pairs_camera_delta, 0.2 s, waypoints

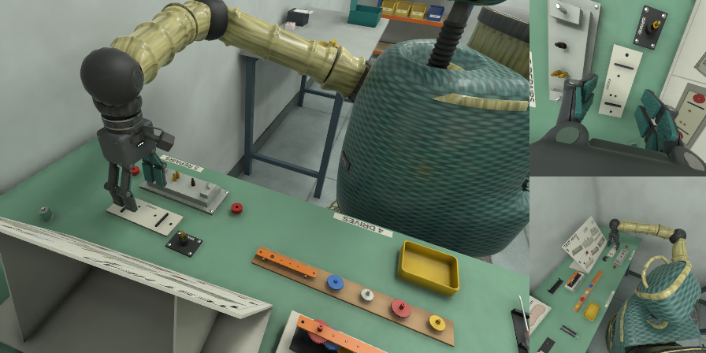R -252 26 620, -7 78 62, -43 54 -72, 73. Camera 1329, 6 -76 -64

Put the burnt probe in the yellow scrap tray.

position x=+17 y=-26 z=-4 rotation rx=-8.6 ry=+9.4 rz=+9.9
